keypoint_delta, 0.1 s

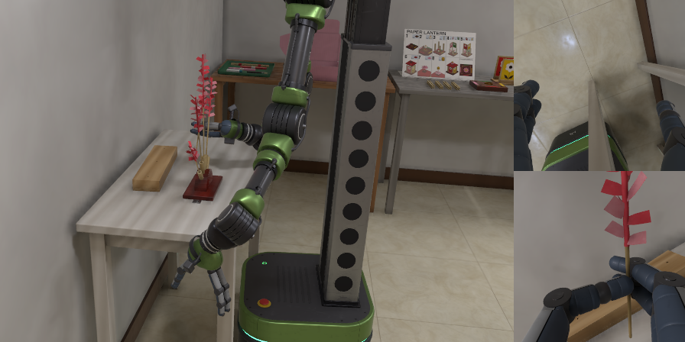R -176 506 1664, -99 -3 10, 7 51 85, 0, tips 0 22 122, 12 19 146, -12 21 146. L -106 768 1120, -12 99 -2, -85 -9 52, 126, tips 0 75 145, 12 -74 147, -12 -74 147. Camera 1381, 2 36 93, 100 -4 0

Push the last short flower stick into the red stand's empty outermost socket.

R534492491500491492498497488t500501501i500490497m500491498 L500500500
